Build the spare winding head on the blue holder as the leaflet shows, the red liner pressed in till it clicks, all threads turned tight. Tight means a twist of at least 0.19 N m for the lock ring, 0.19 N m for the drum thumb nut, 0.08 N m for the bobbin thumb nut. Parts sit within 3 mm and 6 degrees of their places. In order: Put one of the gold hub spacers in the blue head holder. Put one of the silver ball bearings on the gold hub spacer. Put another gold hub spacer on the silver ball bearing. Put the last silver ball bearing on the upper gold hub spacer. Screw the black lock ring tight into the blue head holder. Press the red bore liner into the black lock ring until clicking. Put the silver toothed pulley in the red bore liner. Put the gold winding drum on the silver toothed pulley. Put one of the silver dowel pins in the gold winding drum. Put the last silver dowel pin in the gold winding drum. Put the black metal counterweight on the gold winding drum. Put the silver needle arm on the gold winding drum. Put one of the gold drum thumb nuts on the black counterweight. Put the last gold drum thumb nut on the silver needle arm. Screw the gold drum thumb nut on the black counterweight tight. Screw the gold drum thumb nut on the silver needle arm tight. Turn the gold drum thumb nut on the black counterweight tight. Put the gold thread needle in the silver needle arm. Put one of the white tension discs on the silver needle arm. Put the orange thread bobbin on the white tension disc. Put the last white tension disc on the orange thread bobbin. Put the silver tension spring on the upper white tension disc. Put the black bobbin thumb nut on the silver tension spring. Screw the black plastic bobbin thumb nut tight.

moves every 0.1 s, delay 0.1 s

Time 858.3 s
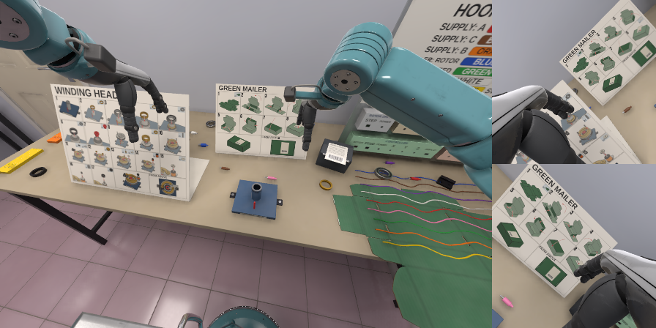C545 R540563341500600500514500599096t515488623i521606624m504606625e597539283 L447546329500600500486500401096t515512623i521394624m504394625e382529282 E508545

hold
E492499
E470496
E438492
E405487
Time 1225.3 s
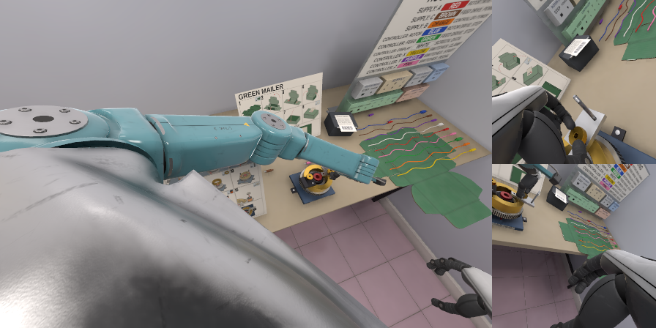C558 R613617237500600500549500587060t515505625i522591627m505568618e609537150 L584640327500600500483500401010t517471607i518437608m507455563e511567308 E539558

Rt500483498i494515497m501476457
hold
Rm501499489
Rm500499496
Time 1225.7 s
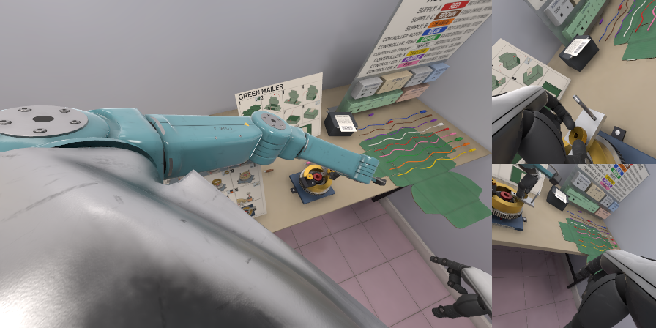C558 R613617237500600500549500587071t515488623i516605624m506544576e609537150 L584640328500600500483500401010t517471607i518437608m507455563e511567308 E539558

hold
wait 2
Rt500509502i499490502 Lt500494497i501507497
Rt500514502i499485502 Lt500499499i500502499
Rt500515499i499483497 Lt500501500i500499500
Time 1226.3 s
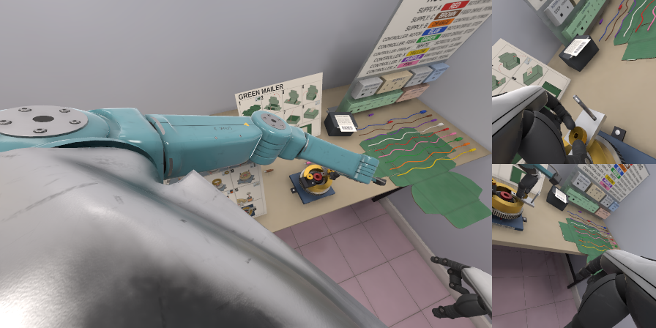C558 R613617237500600500549500587061t515495625i515597625m506543574e609537150 L584640327500600500483500401010t517471607i518436608m507455563e511567308 E539558

Rt500512496i500488493 Lt500502500i500498500
Rt500509491i500489486 Lt500503500i500498500
Rt500512484i501490486 Lt500503500i500497500
Ri501490489 Lt499507500i499493500m500501503
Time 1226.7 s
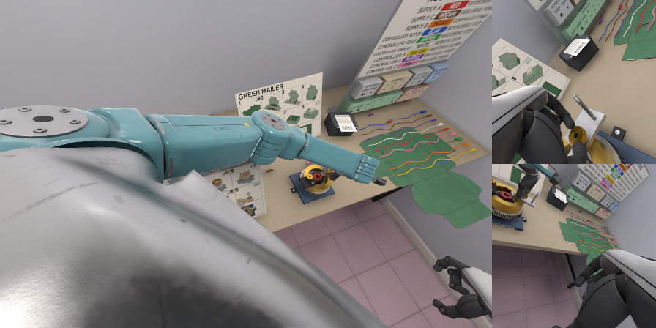C558 R613616237500600500549500587036t516510616i515580613m506543574e609537150 L584640327500600500483500401014t517474607i518434608m507455563e511567308 E539558

Rt501511490i502492495 Lt499505500m500500506
Rt500504496i500498498 Lm500500506
Ri501497500 Lm500500506
Rt500501500i500499500 Lm500501505
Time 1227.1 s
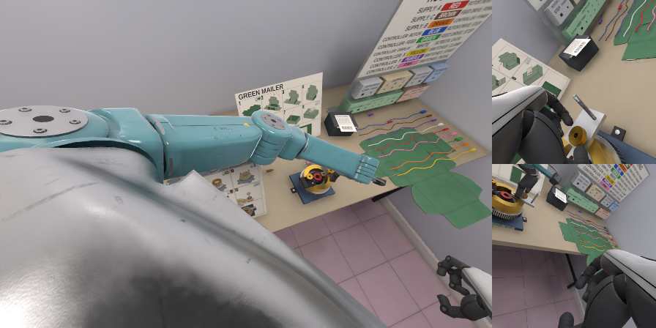C558 R613616237500600500549500587024t516519607i516573607m506543574e609537150 L584640327500600500483500401022t516479607i517428608m507456569e511567308 E539558

Rt500503499i500496499m500500499 Lm500501504
Rt501502500i500499500m500501500 Lm500500503
Rt500502499i500497499
Rt500499500i500501500
Rt500501500i500501500
Li500500499
hold
L500499500
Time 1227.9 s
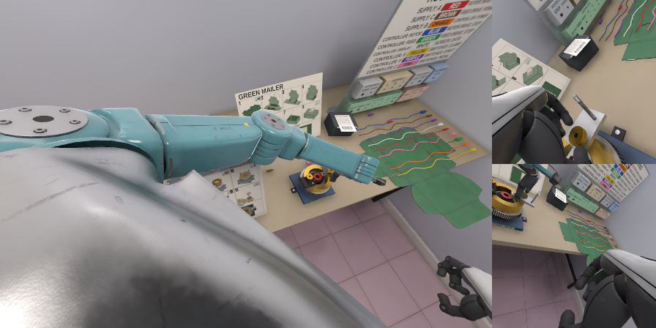C558 R613617237500600500549500587021t516522606i517571607m506544574e609537150 L584640327500600500483500401022t516479607i517428607m507456574e511567308 E539558

L500495500e497503502
L500489502t501496499i501504500e495502505
L498481506500502500500t501495500
L497473511500504500500i501505501
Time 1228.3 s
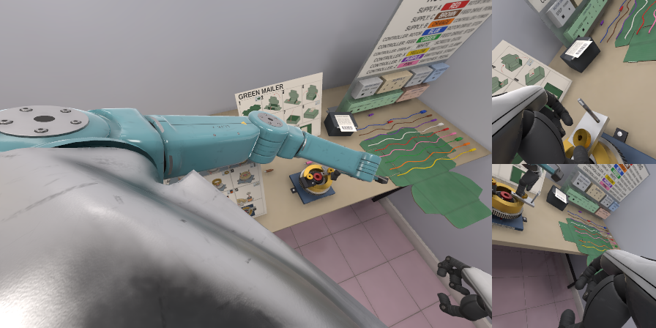C558 R613616237500600500549500587021t516522606i517571607m506544574e609537150 L584635328500600500482500402018t517476606i517431607m507456574e509567311 E539558

L494465519500507500500t500497500i500504500
L492460525500509500500t500498500
L488458529500511500500e476477535
L483461529499514501500t500502500i500501500e470476536
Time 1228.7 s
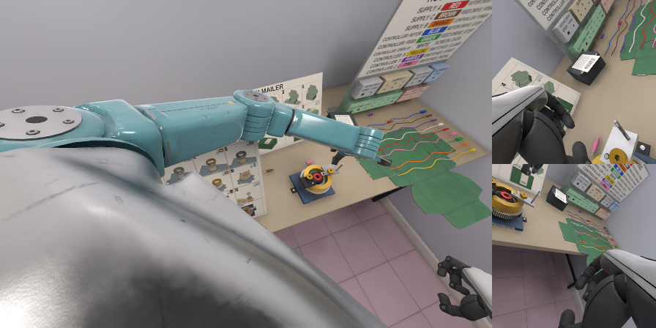C558 R613616237500600500549500587021t516522606i517571607m506544574e609537150 L581620338501600501470501405013t517473607i517434607m507456574e501559324 E539558

L474467526499517501500t500501500
L465474522500520500500
L455481517500523500500t500496499i500503499m500500499
L448487513499525500500t500498500i500499500m499500500
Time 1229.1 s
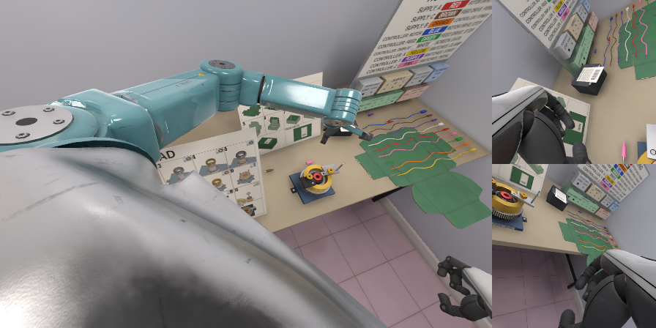C558 R613616237500600500549500587021t516522606i517571607m506544574e609537150 L567608348500600501444501417013t517473606i518435607m507456574e480553339 E539558

L445490511499527500500i500499500e429487519
L444492510499527501500m500500501e428484512
L443492510499527501500e430482505
R499500501500499500500 L443492510499527500500
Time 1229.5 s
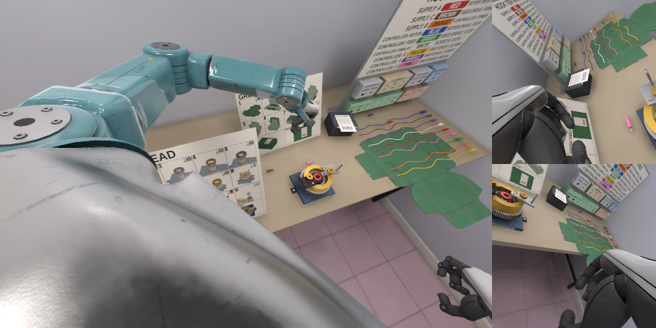C558 R613616237500600500549500587021t516522606i517571607m506544574e609537150 L543604352500600501417500445011t517472607i518434607m506456574e450547345 E539558

R496499506500496500500 L443492511499527500500
R491498514500491500500 L444493510499527500500
R485498525500485500500 L445498509499525500500
R480497534500480500500 L446505506500524500500
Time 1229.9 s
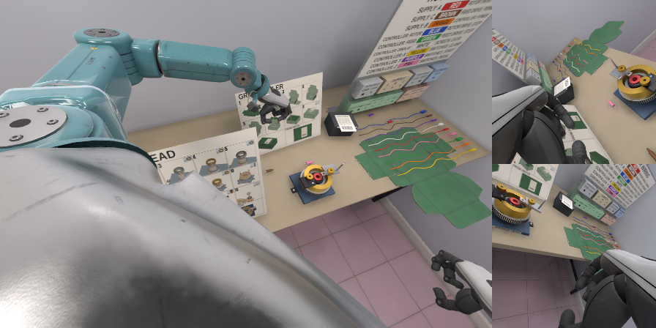C558 R609616243500600500538500592021t516522606i517571607m506544574e610544152 L520601356501600500402501480012t517472607i518434607m506456574e426541340 E539558

R475497542500474500500 L448514503500522501500
R471498547500471500500 L449522500499521501500
R469500550500469499500 L450528498499520501500
R469502550500469499500 L451531497499519500500
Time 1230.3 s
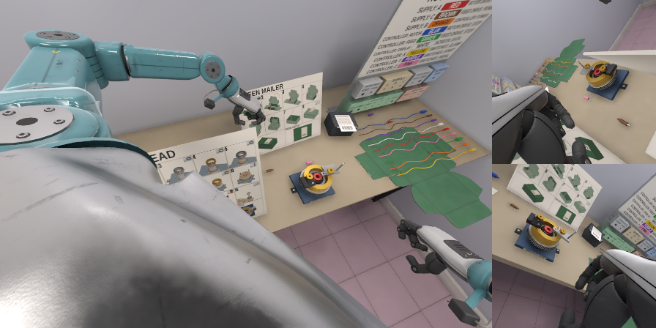C558 R598615262500600500499500600021t516522606i517571607m506544574e611563167 L498608356500600500401500511012t517472607i518434607m506456574e412540333 E539558

R469504549500469500500 L451532496500518500500
R469507549500469500500 L451532496500518500500
R469510549501469500500 L451532496500519501500
R470512548501470500500 L452532496500519501500
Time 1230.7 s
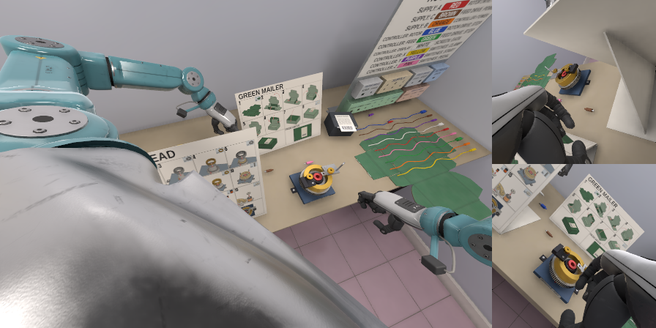C558 R585618283500600499455500589021t516522606i517571607m506544574e611574193 L478622355500600500407500536012t517472607i518434607m506456574e407541328 E539558

R471515547500471500500 L452532495500519500500
R472516545500472500500 L453531495500518500500
R474515541501474500500 L458528496500516500500
R479513534501479499500 L465523497500514501500
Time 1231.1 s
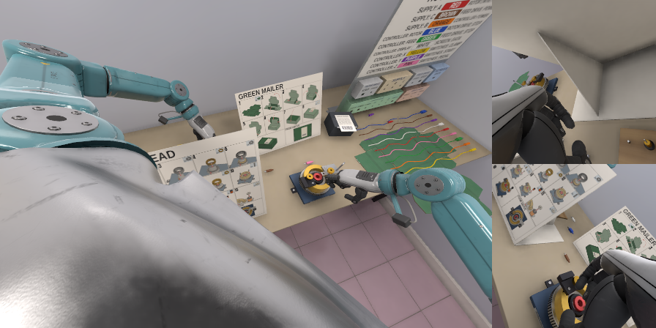C558 R573624302499600499423500564021t516522606i517571607m506544574e603577219 L458635353501600500419501559012t517472607i518434607m506456574e406543327 E539558

R486510523501486499500 L476516498500510501500
R492506514501491500500 L485510498501506501500
R497503506
R499501502500499500500 L498501500500501500500
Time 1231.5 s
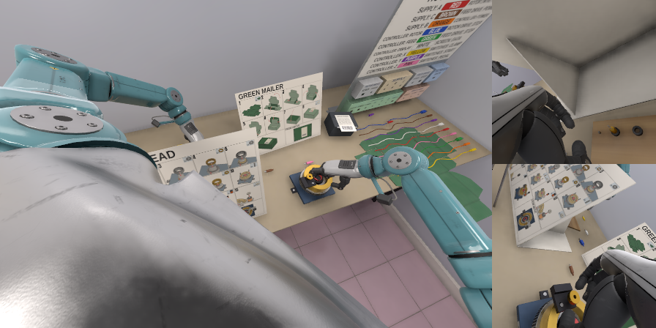C558 R569627309500600500414500551021t516522606i517571607m506544574e598576229 L451639352500600500425500567012t517472607i518434607m506456574e406545327 E539558

hold
L500500500
hold
hold
R501500499
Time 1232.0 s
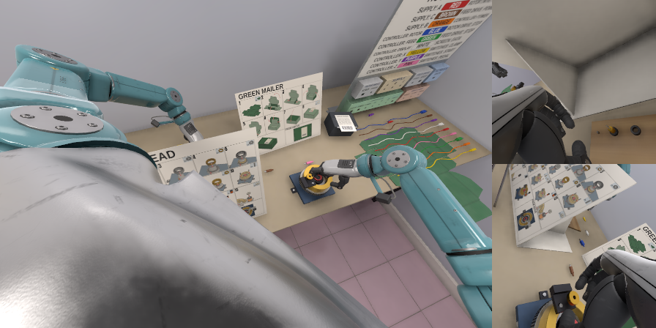C558 R569627309500600500414500551021t516522606i517571607m506544574e598576229 L451639352500600500426500567012t517472607i518434607m506456574e406545328 E539558

hold
R501500500
hold
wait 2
B502498507
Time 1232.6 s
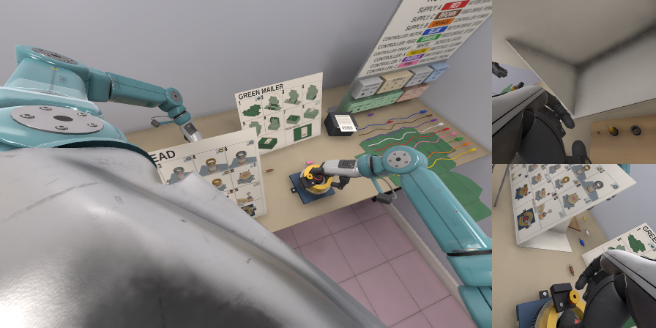C558 R569627309500600500414500551021t516522606i517571607m506544574e598576229 L451639352500600500426500567012t517472607i518434607m506456574e406545328 E539558

B506496523
B511493539
B513492546
B511493540
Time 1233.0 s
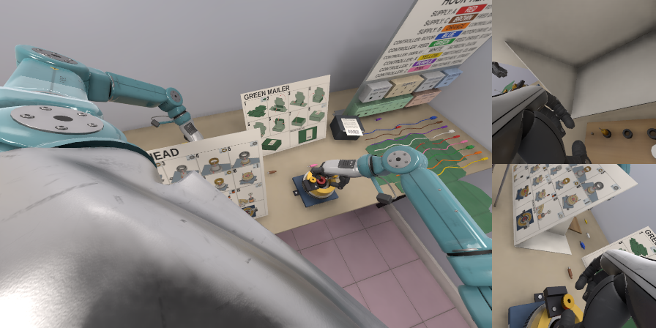C558 R569627309500600500414500551021t516522606i517571607m506544574e599576231 L451639352500600500426500567012t517472607i518434607m506456574e406545326 E539558

B507495525
hold
hold
hold
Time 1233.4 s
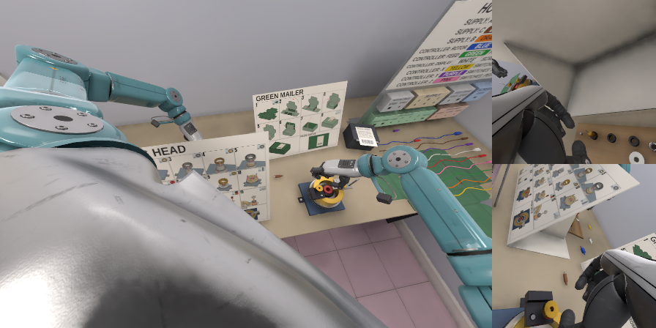C558 R569627309500600500414500551021t516522606i517571607m506544574e598576229 L451639352500600500426500567012t517472607i518434607m506456574e406545328 E539558

hold
hold
R500503500
R500506499
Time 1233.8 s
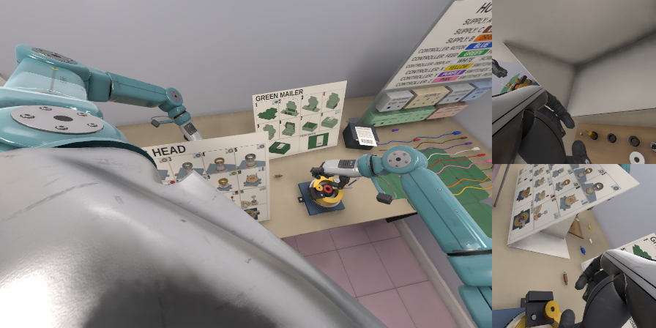C558 R569627309500600500414500551021t516522606i517571607m506544574e598577229 L451639352500600500426500567012t517472607i518434607m506456574e406545328 E539558

R499511499
R500515499
R500517500
R500517500
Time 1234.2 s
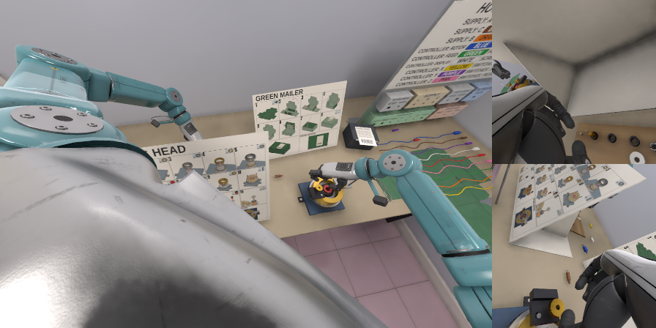C558 R569632309500600500414500551021t516522606i517571607m506544574e596579229 L451639352500600500426500567012t517472607i518434607m506456574e406545328 E539558

R499516500
R499514500t501502500i500498500
R500510500
R500507500
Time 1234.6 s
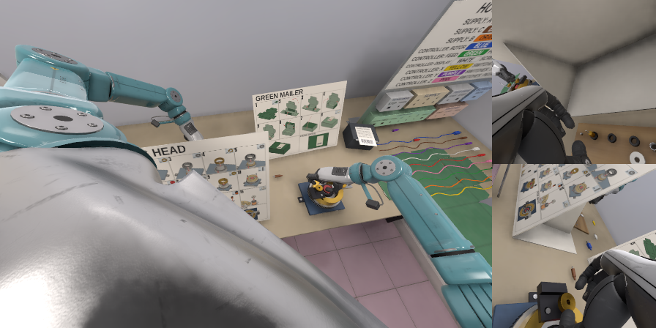C558 R569639309500600500414500551020t517523606i517571607m506544574e594580230 L451639352500600500426500567012t517472607i518434607m506456574e406545328 E539558

Rt500502500i500498500
R500501500t500505499i501496499m500500497
Rt499500500i500499500m500499500
Rt500502499i500497499m500500499
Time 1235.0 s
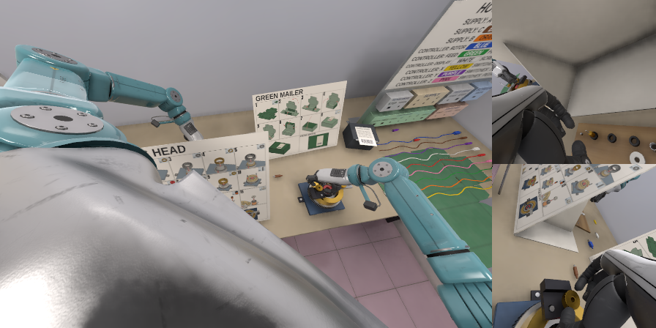C558 R569640309500600500414500551015t517526606i517568607m506544573e594581230 L451639352500600500426500567012t517472607i518434607m506456574e406545328 E539558

Rt500502501i500497501m500500502
Ri501496501
Rt501503501i501496501
Rt501503500i501495500
Rt501503500i499500500
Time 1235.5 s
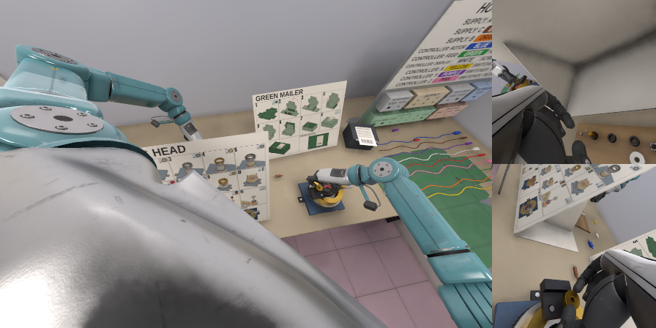C558 R569640309500600500414500551010t517529607i518564608m506544574e594581230 L451639352500600500426500567012t517472607i518434607m506456574e406545328 E539558

Rt500499499i500498499
Rt500502498i500496498m500500498
Rm500500497
R500501499t500503499
R501501499t500504499i501495498m500500497
Rt500504498i501494497m500500497
Rt500505498i501493497m500500497
